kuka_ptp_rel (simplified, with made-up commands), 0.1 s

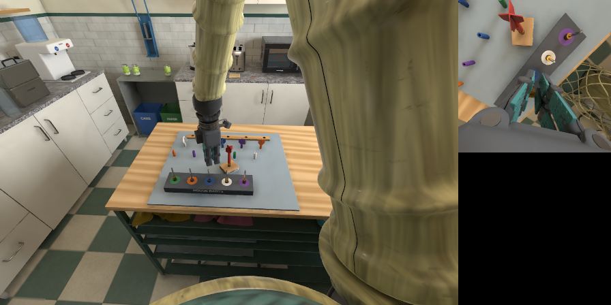R joints 153 -7 2 120 10 -34 89, 625 -169 158, -1 0 -100, -100 4 1, 12. Torso joints 679. Base. Head -23 41. Camera 128 -33 635, 70 -29 -66, -38 -92 0

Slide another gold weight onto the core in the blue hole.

PTP_REL {A1 -0.70, A2 -0.04, A3 0.05, A4 0.23, A5 0.15, A6 0.90, A7 -0.09}
GRIP(0.0)
